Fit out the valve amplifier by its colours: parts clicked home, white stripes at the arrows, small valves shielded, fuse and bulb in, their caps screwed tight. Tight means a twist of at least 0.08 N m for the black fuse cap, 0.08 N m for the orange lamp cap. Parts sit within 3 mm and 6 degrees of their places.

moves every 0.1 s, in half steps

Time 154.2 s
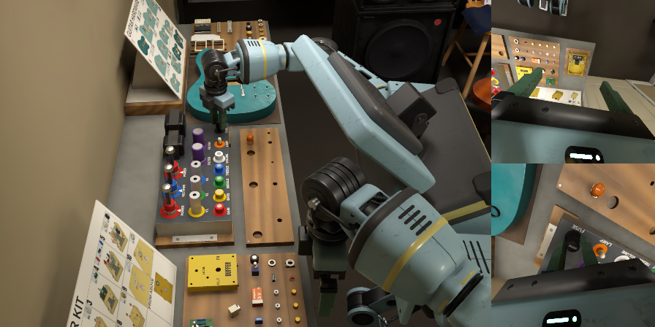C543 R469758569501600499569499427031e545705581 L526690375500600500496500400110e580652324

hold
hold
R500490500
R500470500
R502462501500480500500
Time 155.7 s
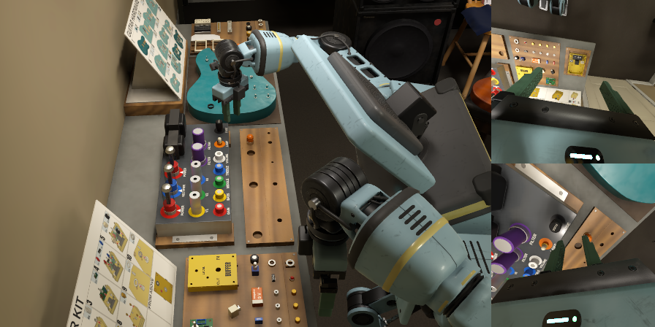C543 R480750569500600500558500582034e555704586 L526690375500600500496500400110e580652324

R523512501498404499500
R523512501498402499500
R522512500500402500500
R522512500500402500500
R522514500498402499500e521500509
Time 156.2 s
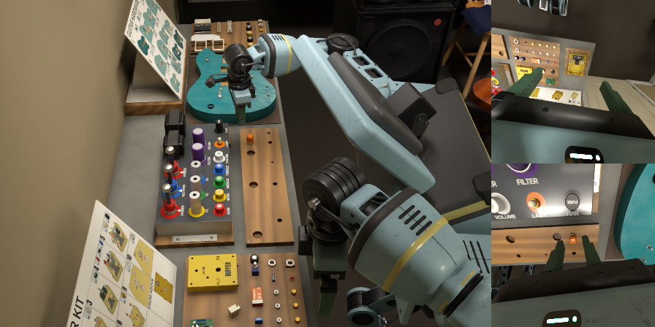C543 R486754569500600500469500595034e561706588 L526690375500600500496500400110e580652324

R519516501498404499500
R519516501500402500500
R517520499500404500500
R516520501500404500500
R514520500500402500500
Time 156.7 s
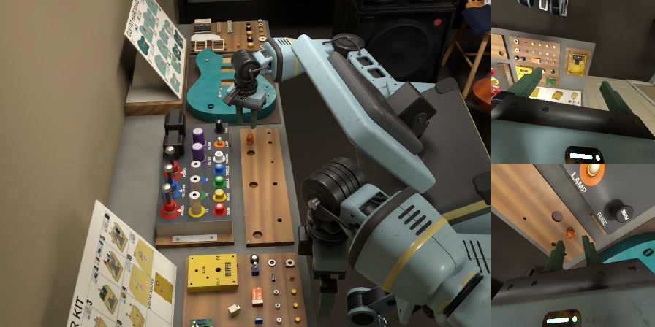C543 R491759569500600500405500531034e566708590 L526690375500600500496500400110e580652324

R512520501500402500500
R509524501500404500500e509502504
R506524502498402499500e506500502
R503518499498424499500e502500501
R502508501500464500500
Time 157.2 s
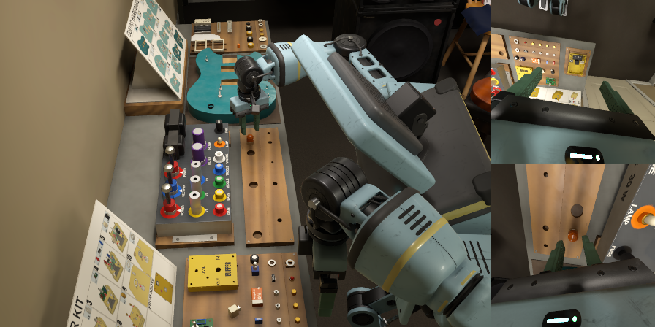C543 R493764570500600499411500454034e568708591 L526690375500600500496500400110e580652324

R500502500
hold
hold
R500522500
R500544500
R500548500
